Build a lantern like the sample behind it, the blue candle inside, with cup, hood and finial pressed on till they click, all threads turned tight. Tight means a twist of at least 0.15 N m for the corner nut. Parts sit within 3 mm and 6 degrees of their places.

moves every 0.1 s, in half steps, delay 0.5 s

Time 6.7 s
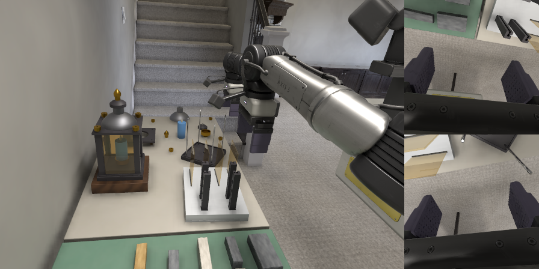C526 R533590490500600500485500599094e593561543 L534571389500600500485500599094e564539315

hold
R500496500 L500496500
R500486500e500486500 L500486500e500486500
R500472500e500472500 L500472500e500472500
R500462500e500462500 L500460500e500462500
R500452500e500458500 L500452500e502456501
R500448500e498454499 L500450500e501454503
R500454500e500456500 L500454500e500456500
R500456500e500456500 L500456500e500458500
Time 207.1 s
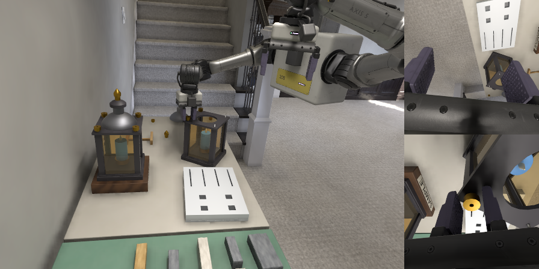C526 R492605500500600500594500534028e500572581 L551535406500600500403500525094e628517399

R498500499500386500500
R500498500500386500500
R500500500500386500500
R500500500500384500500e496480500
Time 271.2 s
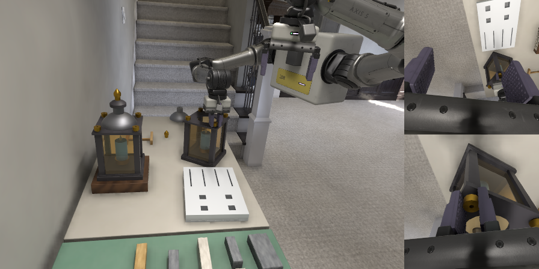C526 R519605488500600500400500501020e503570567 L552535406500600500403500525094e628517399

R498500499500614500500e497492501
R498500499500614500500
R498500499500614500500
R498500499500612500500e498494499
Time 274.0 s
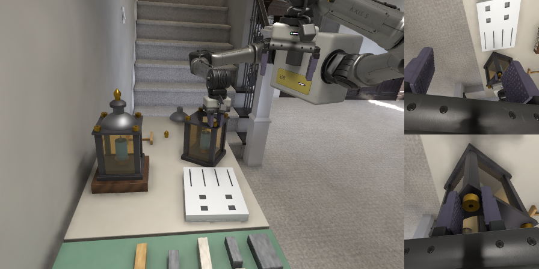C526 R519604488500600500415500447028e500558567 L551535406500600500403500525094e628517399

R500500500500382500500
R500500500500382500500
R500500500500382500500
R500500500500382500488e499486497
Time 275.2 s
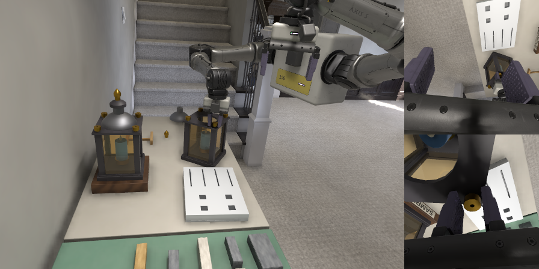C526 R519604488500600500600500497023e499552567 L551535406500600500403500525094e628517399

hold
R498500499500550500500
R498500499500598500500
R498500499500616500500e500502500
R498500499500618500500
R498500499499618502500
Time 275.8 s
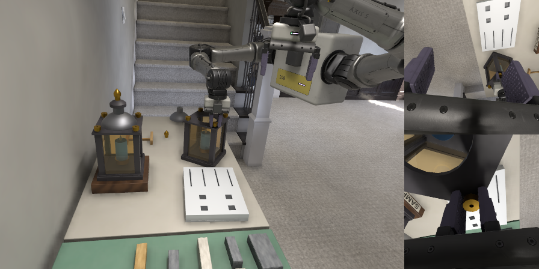C526 R519604488500600500600500503020e499552567 L551535406500600500403500525094e628517399

R499500502500616500500
R500500500500616500500
R500500500502618501500
R500500500500618500500e502504496
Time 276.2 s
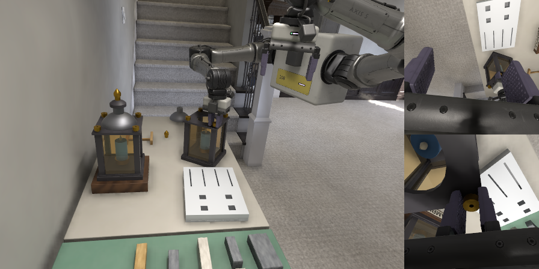C526 R519604488500600500579500439020e499553567 L551535406500600500403500525094e628517399

R500500500500618500500
R500500500500618500500
R501500498500616500500
R501500498500616500500
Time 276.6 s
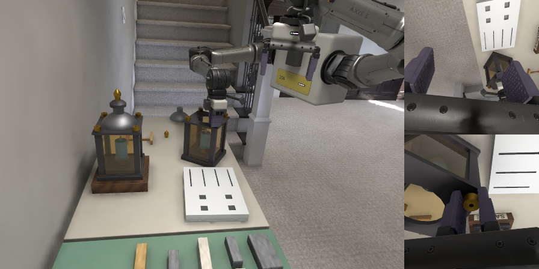C526 R518605488500600500505500400020e500556567 L551535406500600500403500525094e628517399

R499500497500618500500e502508501
R499500497500618500500
R499500497500618500500
R499500497500618500500
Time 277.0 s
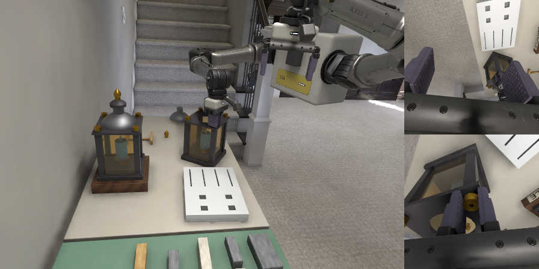C526 R519605488500600500426500433020e500558567 L551535406500600500403500525094e628517399

R497500497500616500500
R497500497500618500500e503512499
R496500498500618500500
R496500498500618500500
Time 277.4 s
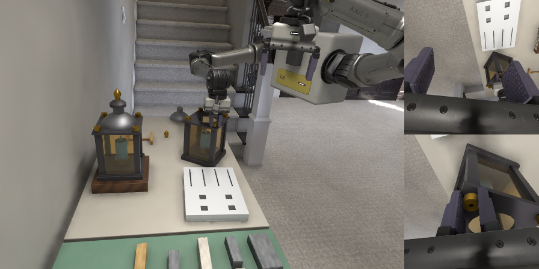C526 R519605488500600500401500513020e500561567 L552535406500600500403500525094e628517399

R496500498500618500500
R496500498500618500500e504516500
R496500498499618502500
R496500500499618502500
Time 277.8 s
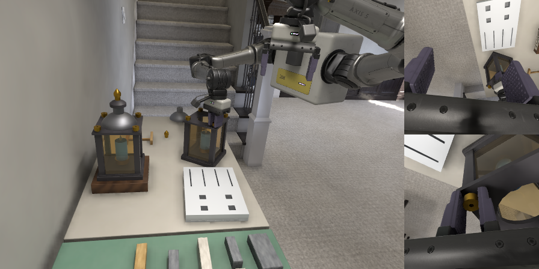C526 R519605488500600500446500584020e501564567 L552535406500600500403500525094e628517399

R496500500500608500510
R497500501500568500508e503508499
R497500501502526501500
hold
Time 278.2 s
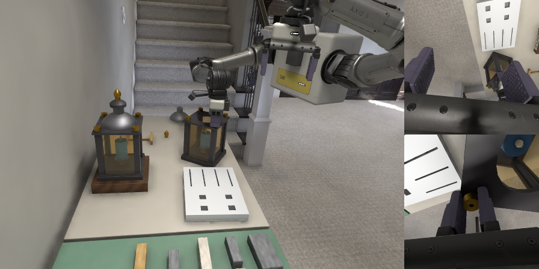C526 R519605488501600500530500595020e502568567 L552535406500600500403500525094e628517399

R500500500500492500500
R500500500498450499500
R500500500500408500500
R500500500500386500500
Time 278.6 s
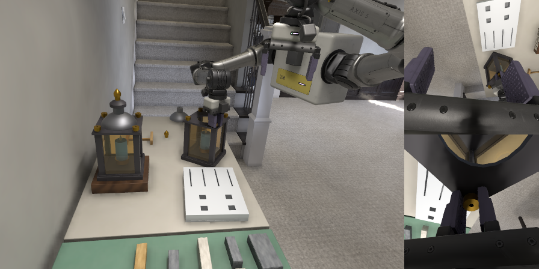C526 R519605488500600500581500559028e503571567 L551535406500600500403500525094e628517399

R501500498500382500500
R500500500500382500500e493476501
R500500500500382500500
R500498500500384500500
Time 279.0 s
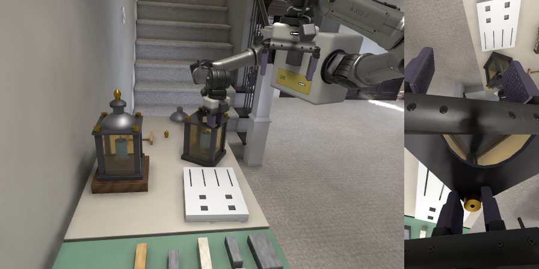C526 R518605488500600500564500577028e503569567 L551535406500600500403500525094e628517399

R500500500500384500500
R500500500500382500500
R500500500500382500500e496478500
R500500500500382500500
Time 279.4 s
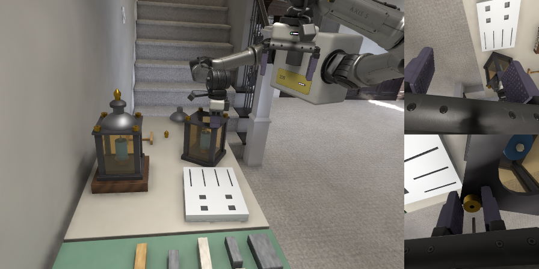C526 R518605488500600500482500598028e501565567 L551535406500600500403500525094e628517399

R500500500500384500500
R500500500500384500500
R500500500500382500500
R500498500500382500500
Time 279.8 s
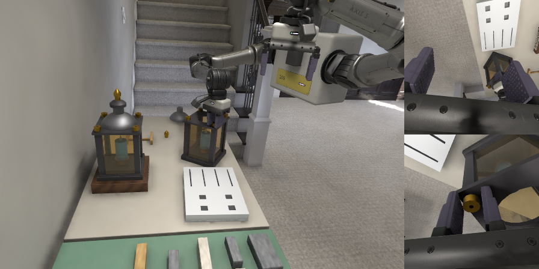C526 R519605488500600500413500550028e501561567 L551535406500600500403500525094e628517399

R500498500500382500500e497484501
R500500500500382500500
R500502500500382500500
R500500500500384500500
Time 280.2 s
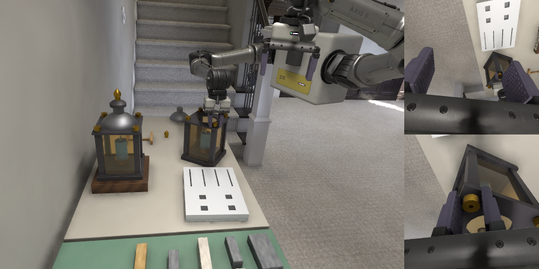C526 R519605488500600500406500466028e500559567 L551535406500600500403500525094e628517399

R500498500500384500500e498484499
R500500500500382500500
R500500500500382500500
R500500500500382500500
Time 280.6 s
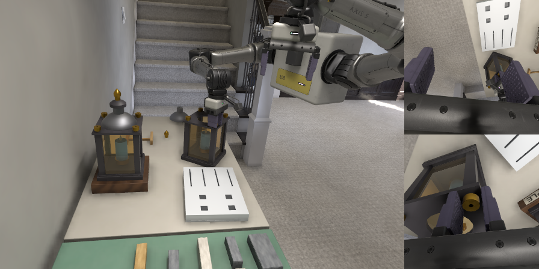C526 R519605488500600500467500406028e500556567 L551535406500600500403500525094e628517399

R500500500500382500488
R500500500500382500500e499486497
R500500500500390500500
R500500500500432500500
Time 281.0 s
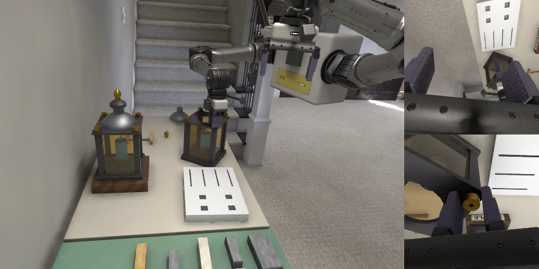C526 R519605488500600500551500414028e499554567 L551535406500600500403500525094e628517399

R497500501500476500500
hold
hold
hold
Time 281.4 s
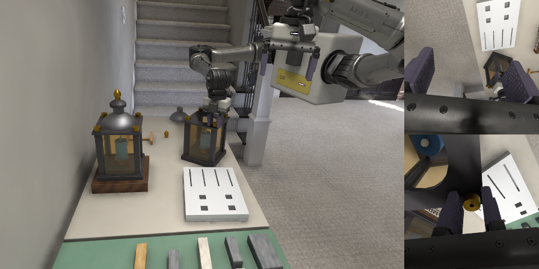C526 R519605488500600500599500483022e499552567 L551535406500600500403500525094e628517399

hold
R497500501500550500500
R497500501500598500500
R497500501500616500500
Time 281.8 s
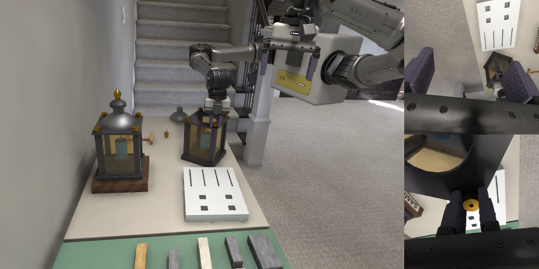C526 R519605488500600500600500504020e499552567 L551535406500600500403500525094e628517399

R499500502500618500500e501502498
R499500502500618500500
R500500500500618500500
R500500500500618500500
R500500500500618500500
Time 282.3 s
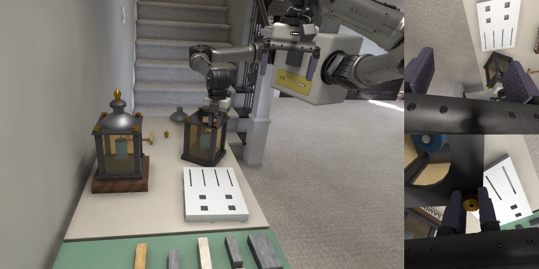C526 R519605488500600500586500449020e499554567 L552535406500600500403500525094e628517399

R500500500500618500500
R500500500500618500500e502504496
R500500500500618500500
R500500500500616500500
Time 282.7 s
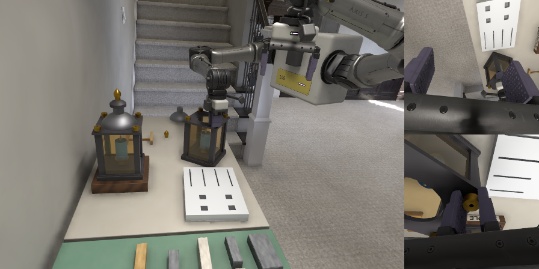C526 R519605488500600500516500401020e500555567 L551535406500600500403500525094e628517399

R498500499500616500500
R498500499500618500500
R499500497500618500500e502510501
R499500497500618500500
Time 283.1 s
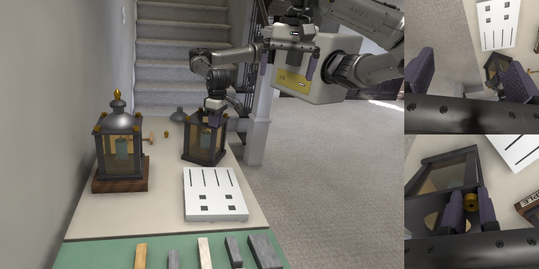C526 R519605488500600500434500424020e500557567 L551535406500600500403500525094e628517399

R498500499500618500500
R498500499500618500500
R498500499500618500500e503512499
R498500499500618500500
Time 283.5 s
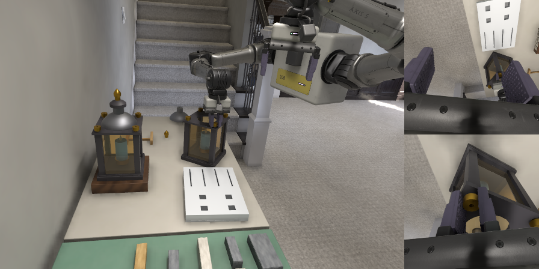C526 R519605488500600500400500501020e500560568 L552535406500600500403500525094e628517399

R496500498500618500500
R496500498500618500500
R496500498500618500500e504516500
R496500498500618500500
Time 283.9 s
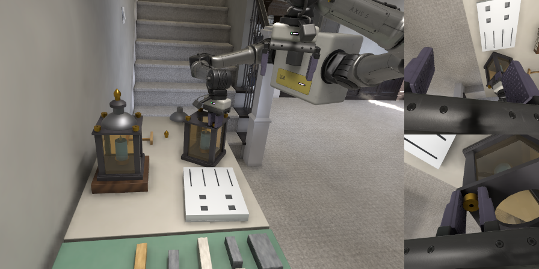C526 R519605488500600500437500578020e501563567 L552535406500600500403500525094e628517399

R497500501500618500500
R497500501500610500510e504516500
R497500501500570500508
hold
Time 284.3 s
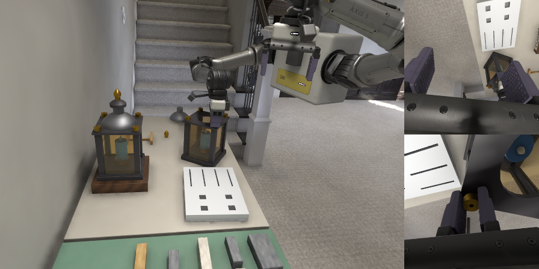C526 R519605488500600500519500598020e502567567 L552535406500600500403500525094e628517399

hold
hold
hold
R501500498500492500500
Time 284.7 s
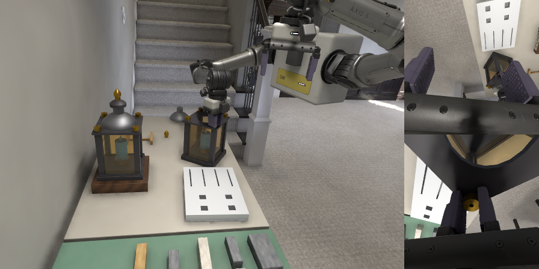C526 R519605488500600500580500560020e503570567 L552535406500600500403500525094e628517399

R501500498500452500500
R500500500500408500500
R500500500500386500500
R500498500500382500500
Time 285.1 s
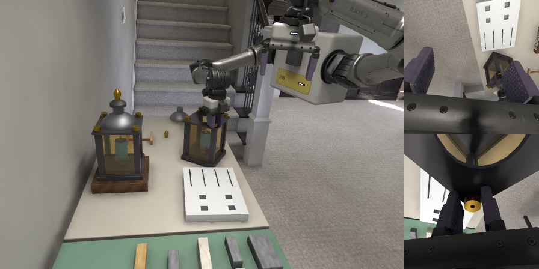C526 R518605488500600500581500559028e503570567 L551535406500600500403500525094e628517399

R500500500500382500500e493474501
R500500500500382500500
R500500500500382500500
R500500500501384498500
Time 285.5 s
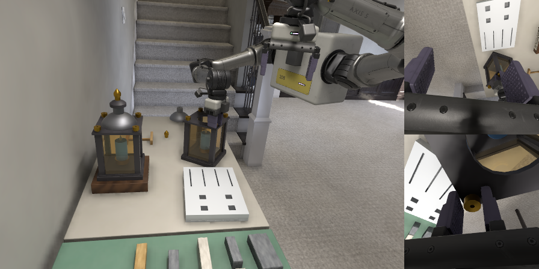C526 R518605488500600500537500593028e502568567 L551535406500600500403500525094e628517399

R500500500500384500500
R500500500500382500500
R500500500500382500500e496478498
R500500500500382500500
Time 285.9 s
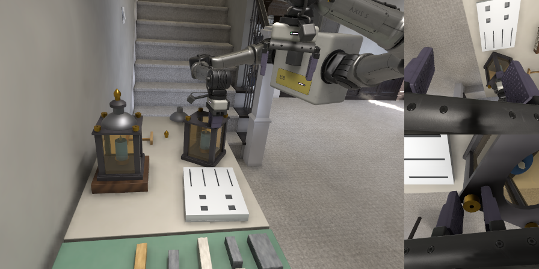C526 R519605488500600500452500588028e501564567 L551535406500600500403500525094e628517399

R500498500500382500500
R500500500500382500500
R500500500500384500500
R500500500500384500500
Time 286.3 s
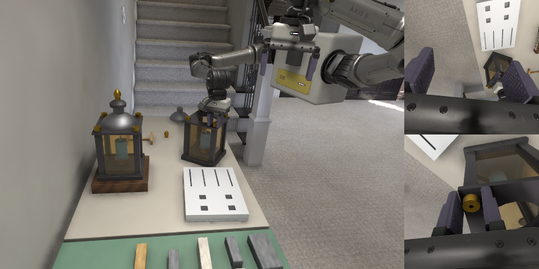C526 R519605488500600500402500519028e500560567 L551535406500600500403500525094e628517399

R500500500500382500500e497484501
R500500500500382500500
R500498500500382500500
R500500500500382500500
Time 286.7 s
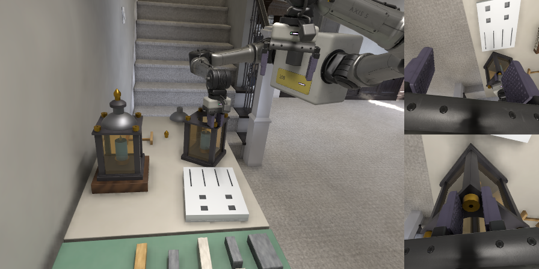C526 R519605488500600500422500437028e500558567 L551535406500600500403500525094e628517399

R500500500500384500500
R500500500500384500500e499484497
R500500500500382500500
R498500499500382500488
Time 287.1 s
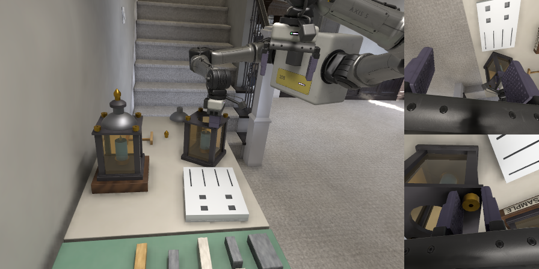C526 R519605488500600500499500400028e500555567 L551535406500600500403500525094e628517399

R500500500500382500500
R500500500500390500500
R500500500500432500500
R500500500500474500500
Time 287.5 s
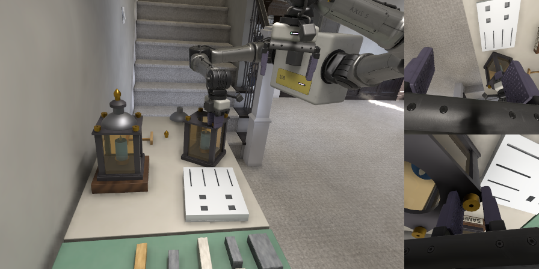C526 R518605488500600500576500435028e499553567 L551535406500600500403500525094e628517399

R497500501500496500500
hold
hold
hold
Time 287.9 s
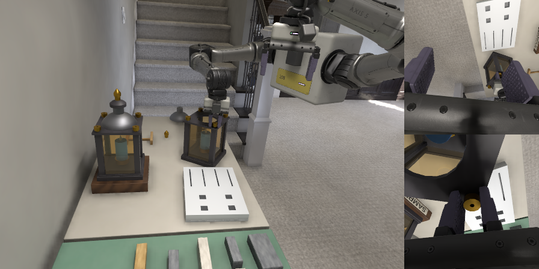C526 R519605488500600500600500502020e499552567 L551535406500600500403500525094e628517399

R497500501500550500500
R497500501500598500500e500502500
R498500499500616500500
R498500499500618500500
R498500499500620500500
